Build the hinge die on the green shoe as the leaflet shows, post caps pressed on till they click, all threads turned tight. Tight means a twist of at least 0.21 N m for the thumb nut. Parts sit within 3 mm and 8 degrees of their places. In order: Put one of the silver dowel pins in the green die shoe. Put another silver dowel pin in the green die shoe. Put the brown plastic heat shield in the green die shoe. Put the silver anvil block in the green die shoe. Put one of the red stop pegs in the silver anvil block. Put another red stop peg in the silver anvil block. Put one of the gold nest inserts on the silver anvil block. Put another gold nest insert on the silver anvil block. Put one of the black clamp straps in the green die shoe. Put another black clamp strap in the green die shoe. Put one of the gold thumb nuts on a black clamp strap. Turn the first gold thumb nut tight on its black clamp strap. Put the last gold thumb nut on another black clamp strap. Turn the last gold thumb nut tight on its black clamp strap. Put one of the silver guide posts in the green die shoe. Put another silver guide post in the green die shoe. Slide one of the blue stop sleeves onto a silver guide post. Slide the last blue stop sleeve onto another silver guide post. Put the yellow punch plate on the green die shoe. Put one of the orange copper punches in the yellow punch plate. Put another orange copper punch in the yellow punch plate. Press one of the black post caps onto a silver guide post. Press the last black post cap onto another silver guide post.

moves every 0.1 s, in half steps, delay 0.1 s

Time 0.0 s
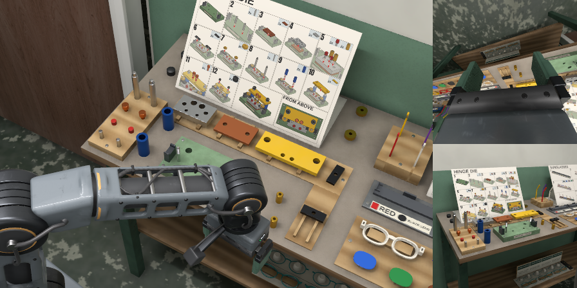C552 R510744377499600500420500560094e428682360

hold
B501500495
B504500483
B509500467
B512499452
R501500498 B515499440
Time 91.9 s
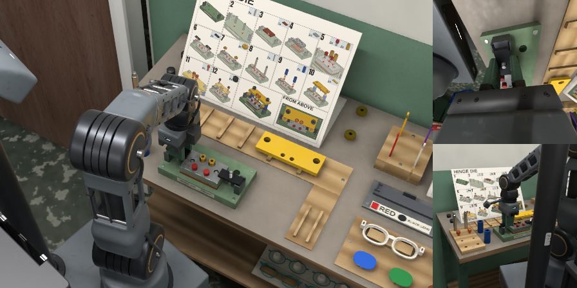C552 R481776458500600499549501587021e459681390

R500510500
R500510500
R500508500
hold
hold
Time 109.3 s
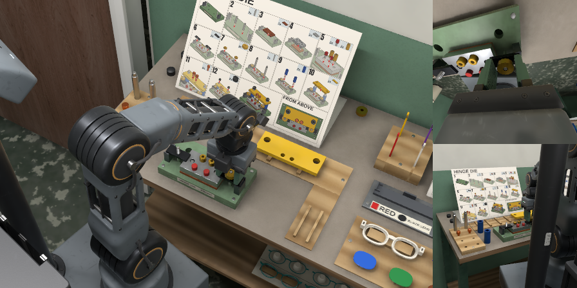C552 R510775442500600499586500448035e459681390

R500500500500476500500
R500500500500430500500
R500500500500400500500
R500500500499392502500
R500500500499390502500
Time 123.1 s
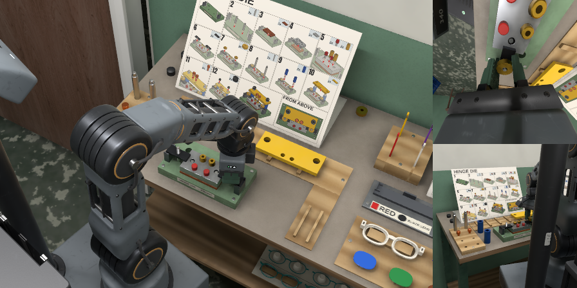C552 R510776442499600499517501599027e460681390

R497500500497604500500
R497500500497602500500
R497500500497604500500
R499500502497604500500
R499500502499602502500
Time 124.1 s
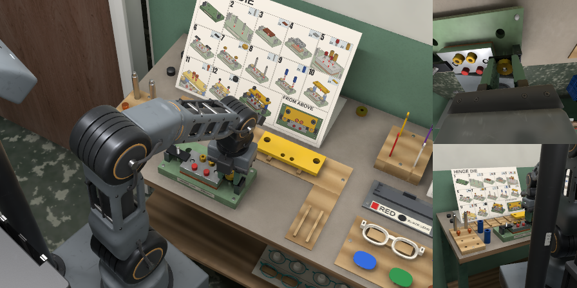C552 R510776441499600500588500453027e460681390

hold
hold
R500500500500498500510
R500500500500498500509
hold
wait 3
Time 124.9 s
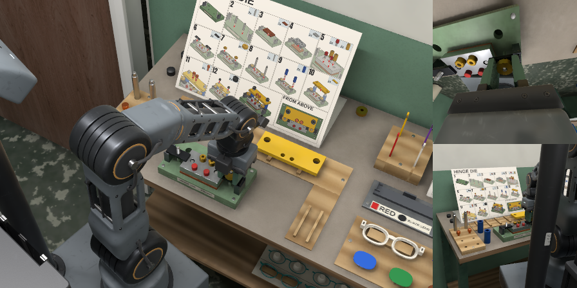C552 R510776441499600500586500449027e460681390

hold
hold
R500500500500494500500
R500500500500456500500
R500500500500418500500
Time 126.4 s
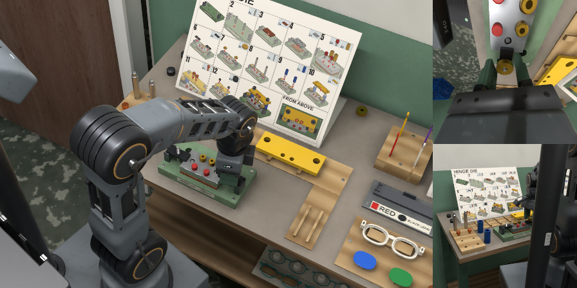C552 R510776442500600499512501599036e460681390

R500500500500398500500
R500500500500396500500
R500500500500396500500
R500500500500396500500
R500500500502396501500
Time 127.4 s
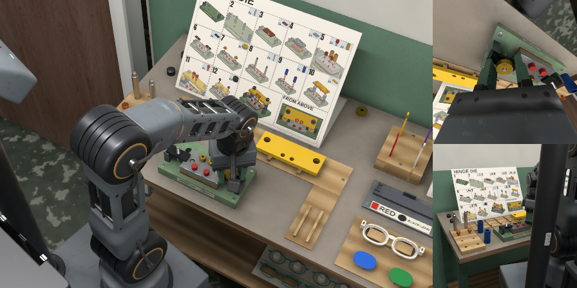C552 R510776442499600499404498473036e460681390

R500500500501396498500
R500500500500396500500
R500500500500396500500
R500500500500396500500
R500500500500396500500
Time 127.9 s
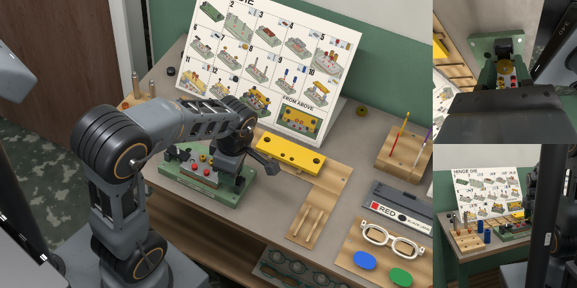C552 R510776442499600499469499405036e460681390

R500500500500404500500
R500500500502442501500
R500500500502480501500
R500500500500496500500
R500498500500500500464
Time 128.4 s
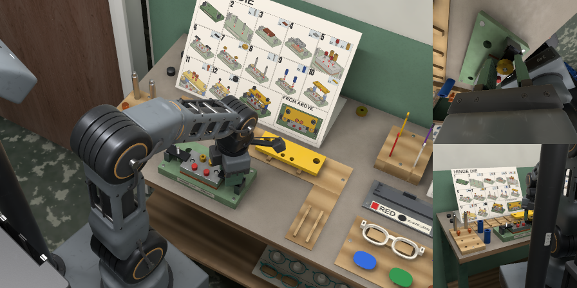C552 R510776442499600499525500403036e460681390

hold
hold
hold
hold
hold
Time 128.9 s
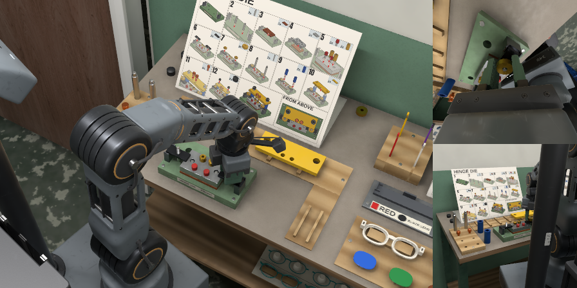C552 R510776441499600499525500403027e460681390

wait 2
R500500500498544499500
R500502500498588499500
R500502500498602499500
R500502500497602500500
R500502500497604500500
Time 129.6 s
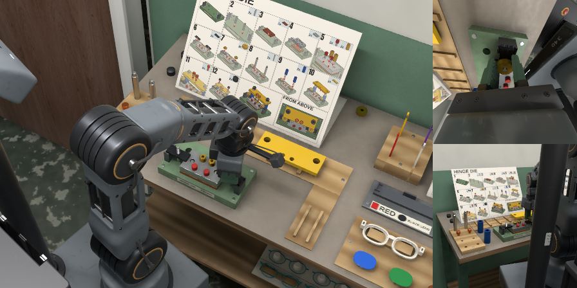C552 R510776442499600500473499404027e460681390

R500502500497604500500
R500502500497604500500
R500502500496604502500
R498502499496602502500
R498502499499602502500
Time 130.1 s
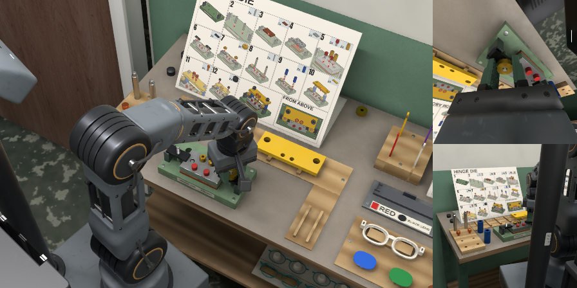C552 R510776442499600500405499469027e460681390

R498502499499604502500
R498502499499604502500
R498502499499604502500
R498502499497604503500
R498502499497604503500
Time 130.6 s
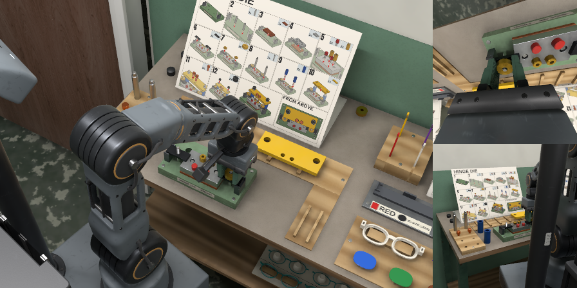C552 R510776442499600500421500561027e460681390

R498502499499604502500
R497502500499604502500
R497502500499604502500
R497502500499604502500
R497502500499604502500
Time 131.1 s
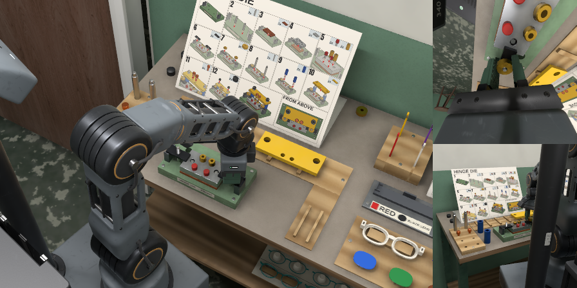C552 R510776442499600500508500600027e460681390

R497502500499604502500
R497502500499604502500
R499502502499602502500
R499502502499604502500
R499502502499604502500
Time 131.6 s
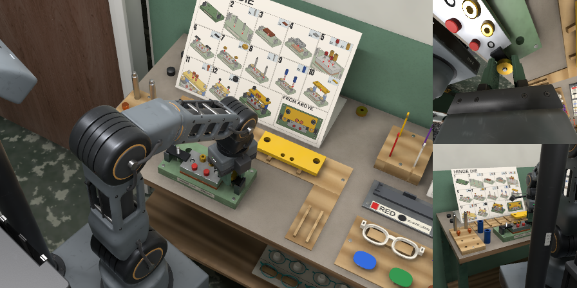C552 R510776441500600500587500549027e460681390

R499502502497604503500
R499502502497604503500
R499502502499596502500
R499502502500560500500
hold
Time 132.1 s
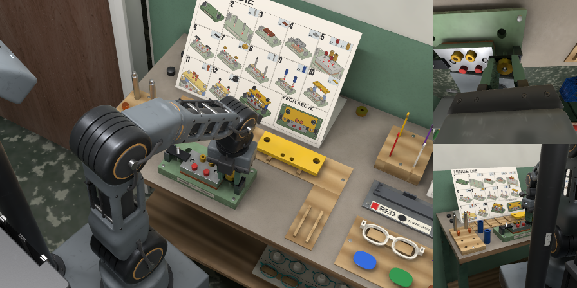C552 R510776441500600499590500456027e460681390

hold
hold
R500500500500500500500
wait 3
R500500500500500500510
R500500500500500500509
hold
hold
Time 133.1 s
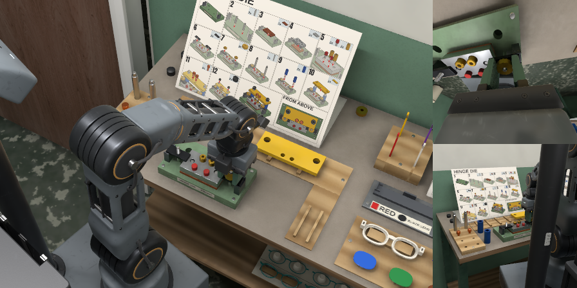C552 R510776441500600499585500448030e460681390

R500500500500484500500
R500500500500444500500
R500502500499410502500
R500502500499398502500
R502500501502396501500
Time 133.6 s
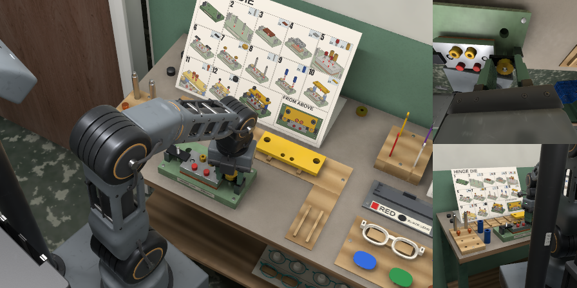C552 R510776441499600499599501483036e460681390

R500498500502396501500
R500500500500398500500
R500500500500396500500
R500500500500396500500
R500500500500398500500
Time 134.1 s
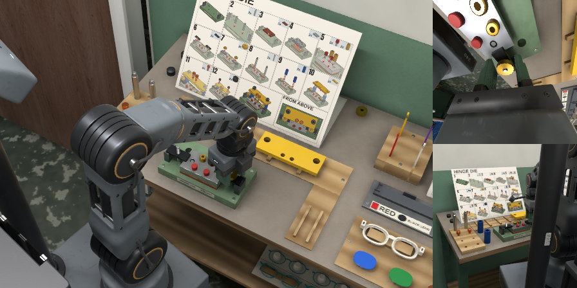C552 R510776441499600499568502573036e460681390

R500500500500396500500
R500500500500396500500
R500500500500396500500
R500500500500396500500
R500500500500398500500
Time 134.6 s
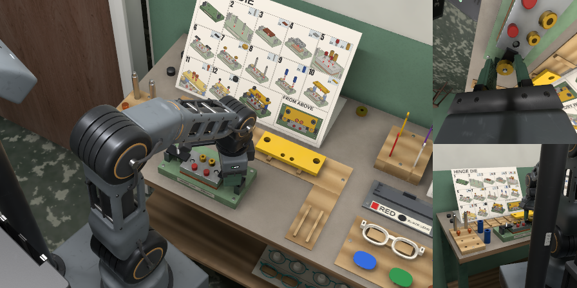C552 R510776442500600499477501597036e460681390

R500500500500398500500
R500500500500396500500
R501500498500396500500
R500500500500396500500
R500500500500398500500
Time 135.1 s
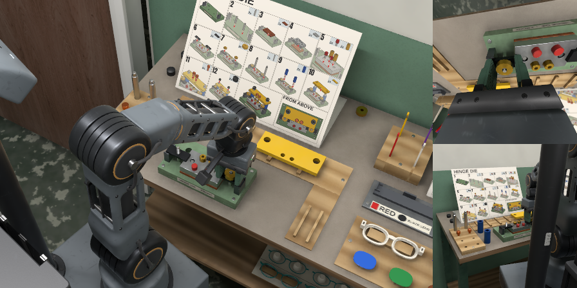C552 R510776441501600500406501535036e460681390

R500500500500396500500
R500500500500396500500
R500500500500398500500
R500500500500396500500
R500500500500396500500
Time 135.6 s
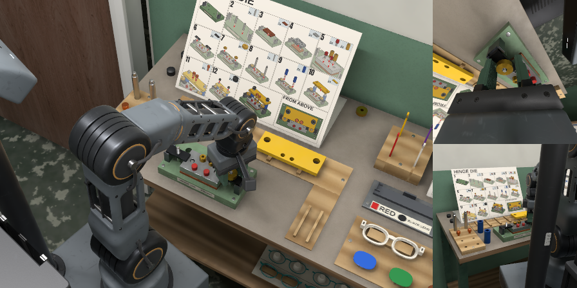C552 R510776442500600500418500442036e460681390

R500500500500396500500
R500500500500396500500
R500500500500396500500
R500500500500414500500
R500500500500454500500
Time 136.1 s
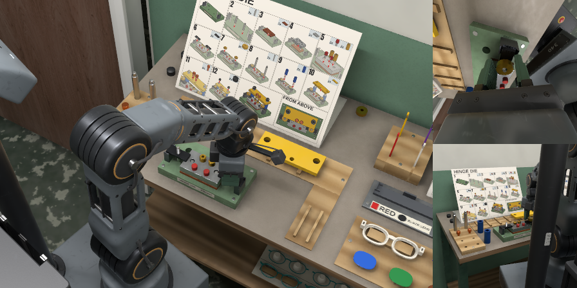C552 R510776441499600500503500400036e460681390

R500500500501486498500
hold
R500498500500500500464
hold
hold
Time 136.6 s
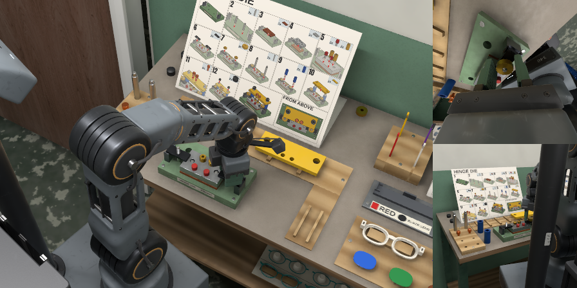C552 R510776442499600500524500403036e460681390

hold
hold
hold
hold
hold
R500500500500544500500
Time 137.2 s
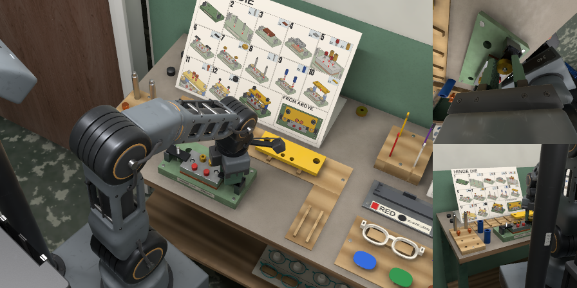C552 R510776441499600500524500403027e460681390

R500502500500588500500
R500502500499604502500
R500502500499604502500
R500502500499604502500
R500502500499606502500
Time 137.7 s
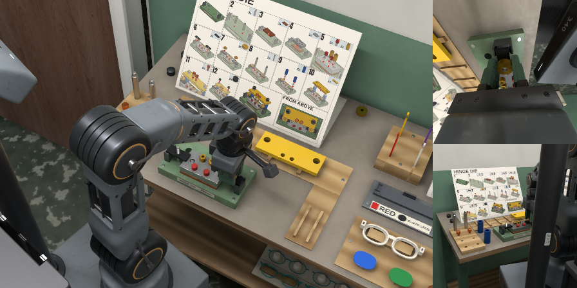C552 R510776442500600500446500416027e460681390

R500502500499606502500
R500502500499606502500
R500502500500604503500
R500502500500604503500
R498502499500606503500
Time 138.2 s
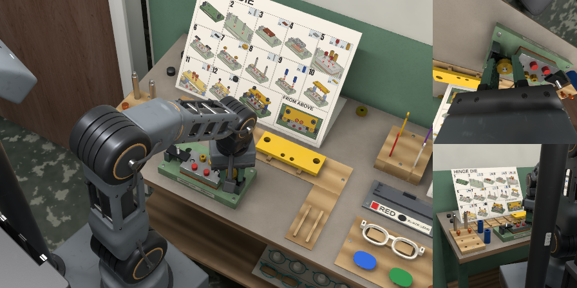C552 R510776442500600500400500500027e460681390

R498502499500604503500
R498502499500604503500
R498502499500604503500
R498502499500604503500
R498502499500604503500
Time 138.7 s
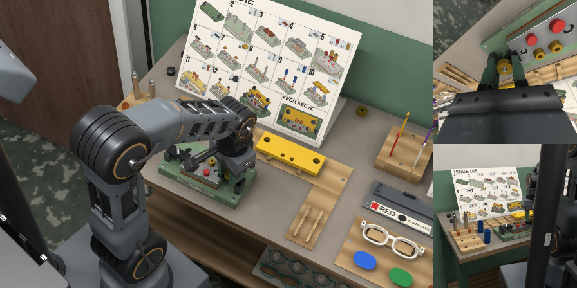C552 R510776442500600500445501583027e460681390

R498502499500606503500
R497502500502604501500
R497502500502604501500
R497502500502602501500
R499502502502584501500
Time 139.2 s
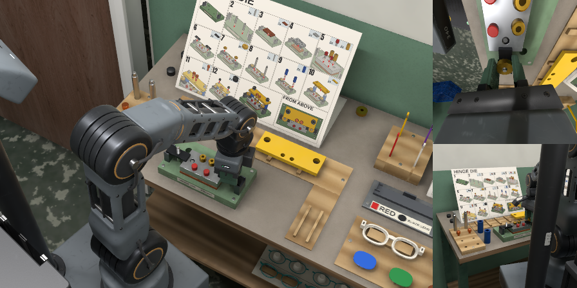C552 R510776441500600499540501592027e460681390

R499502502502562501500
R499502502502554501500
R499502502502552501500
R499502502502552501500
R499502502502552501500
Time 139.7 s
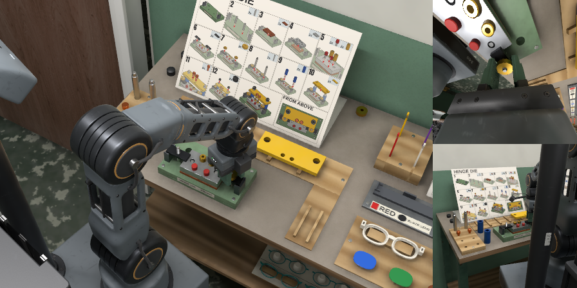C552 R510776441500600499584501555027e460681390

R499502502502552501500
R499502502502548501500
R499502502502530501500
R499502502503512500500
hold
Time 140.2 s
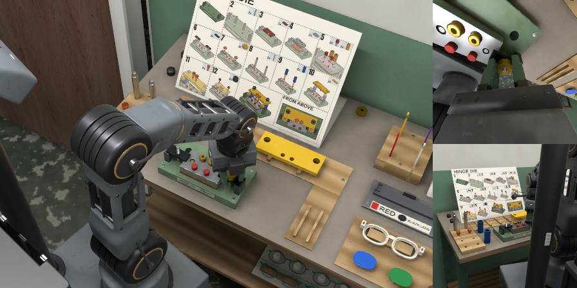C552 R510776441500600499598501521027e460681390

hold
R499500502502516501500
R499500502502528501500
R499500502502520501500
R499500502500508500500
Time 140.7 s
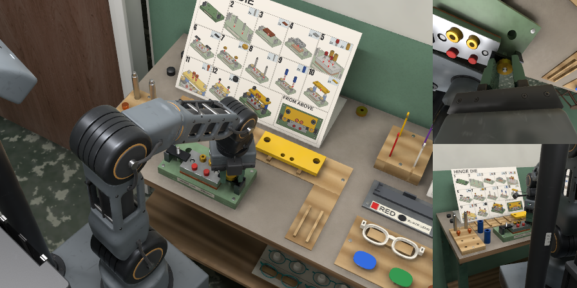C552 R510776441500600500600500508027e460681390

hold
hold
R500500500500500500500
hold
hold
hold
R500500500500500500510
R500500500500500500509
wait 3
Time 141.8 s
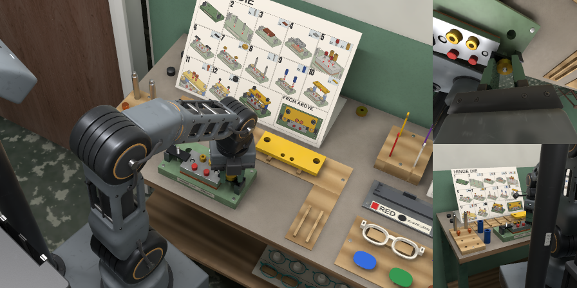C552 R510776441500600500600500507028e460681390

hold
R500500500500498500500
R499500502500470500500
R499500502500432500500
R500500500500412500500
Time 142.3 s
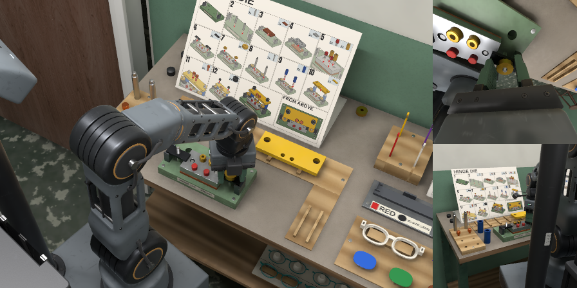C552 R510776441500600500599500516036e460681390

R500500500500406500500
R500500500500408500500
R500500500500408500500
R500500500500406500500
R500500500500406500500
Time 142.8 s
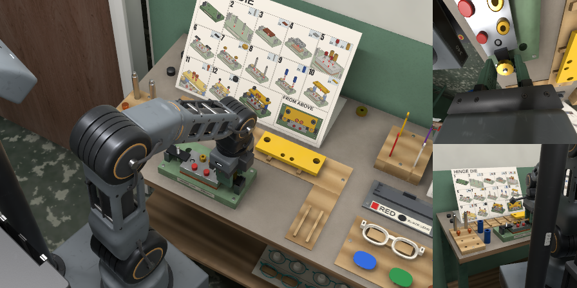C552 R510776442500600500552501586036e460681390

R500500500500408500500
R502500501500408500500
R502500501500408500500
R500500500500408500500
R501484498500438500500
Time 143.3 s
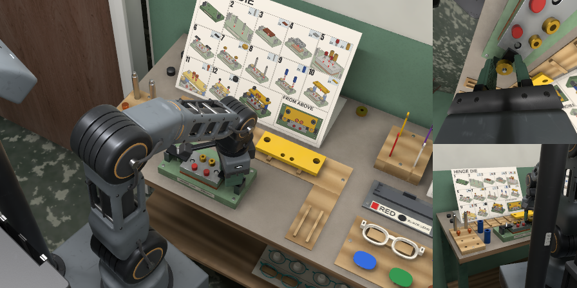C552 R510777442499600500467500594036e460681390

R503464500501476498500
R526454503504490495500
R555452509506486490506
R582462517510480485500
R599474522515474482500
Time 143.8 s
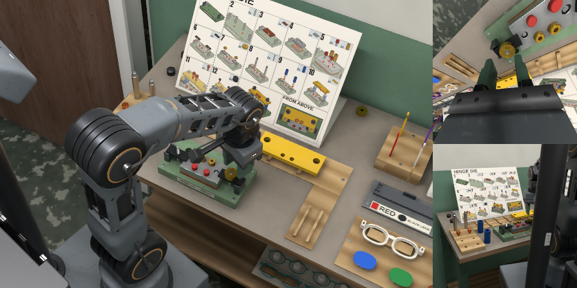C552 R516768443503600502438500578036e458681389

R606488529518472481500
R610496534518474481500
R608504539518474484500
R607508543518474484500
R604512548520476485500
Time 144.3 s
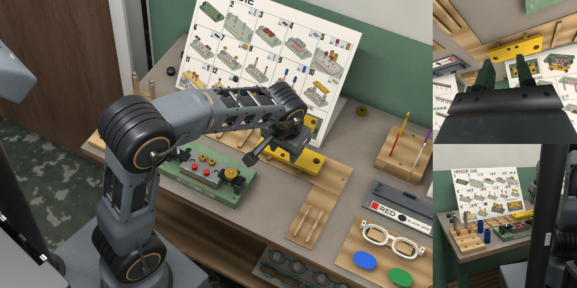C552 R544764451515597521420500560042e471683397

R598516554519476487500
R596520560519478487500
R591522563519480490500
R586524569518480491500
R581526575516482493500
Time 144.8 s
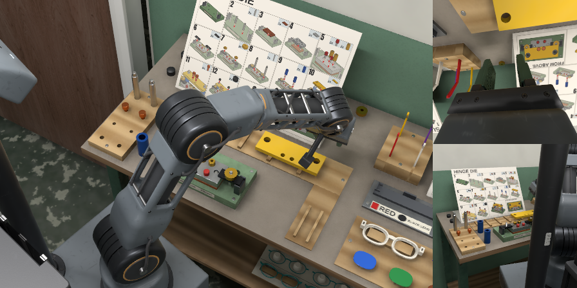C552 R570769466518589541409500541042e492692408

R574528580514486493500
R567532585512488495500
R558534590511490496500
R552534593510492498500
R539532585507494498500
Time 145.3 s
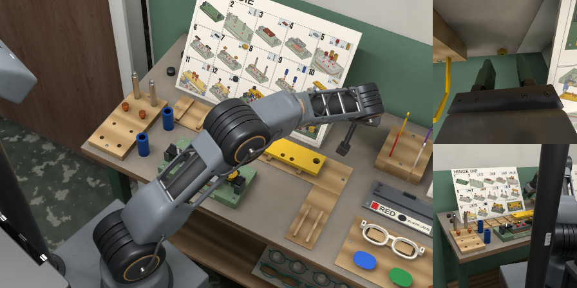C552 R590776488516583553404500528042e512711420

R528528573
R518520554
R511516540
R505508522
hold
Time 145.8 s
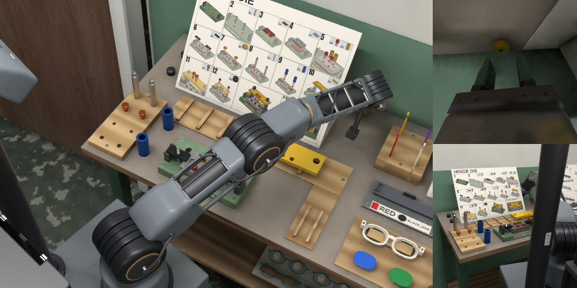C552 R597783505515582556403500525042e520733431

hold
hold
R503510500
R507520498
R507526498
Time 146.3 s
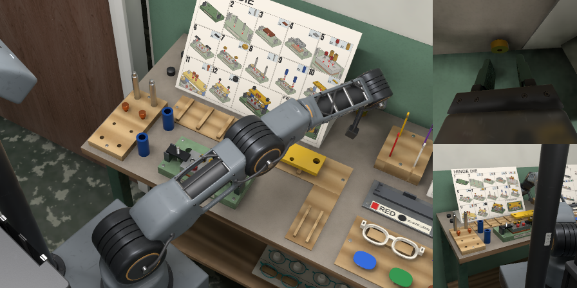C552 R597784506515581556403501526042e520734431

R503526500
R500520500
R500512500
hold
hold
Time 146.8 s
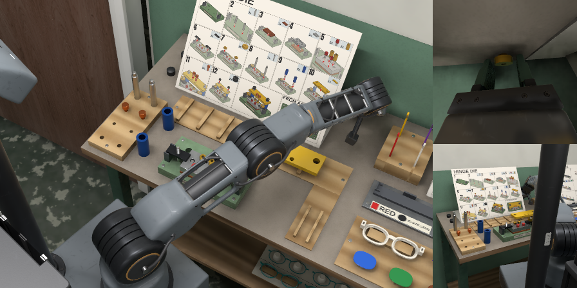C552 R598789506515581556403500526042e521737431

R500500500500500500460
R500500500500500500460
R500500500500500500460
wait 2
R500498500500500500468
hold
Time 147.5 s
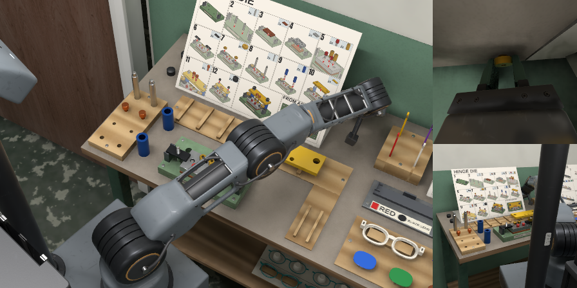C552 R598790506515581556403500526028e521737431

hold
hold
R500500500
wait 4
R498484490
R492468478
R487452460500498500500
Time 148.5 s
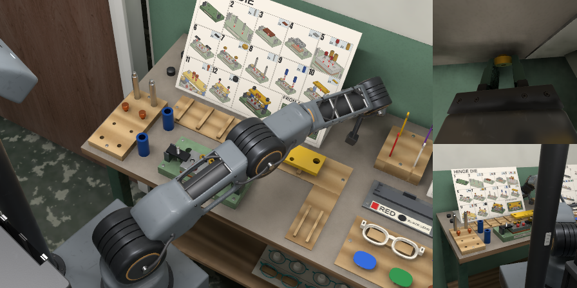C552 R598787505515581556403500526027e521736431

R477446447500496500500
R465438436500494500500
R456436432499492502500
R446438434499490502500
R438440437499488502500
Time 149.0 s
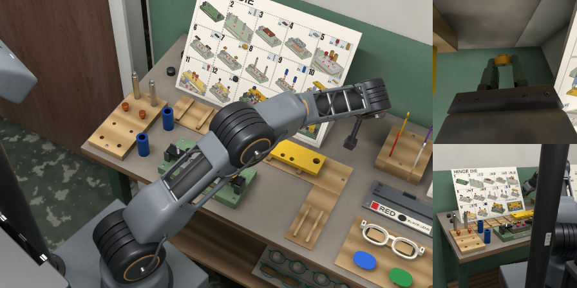C552 R589772489513581557402500521027e513713421

R428444440499484502500
R421450445499482502500
R413454451499480502500
R408458457499476502500
R404466462500474500500
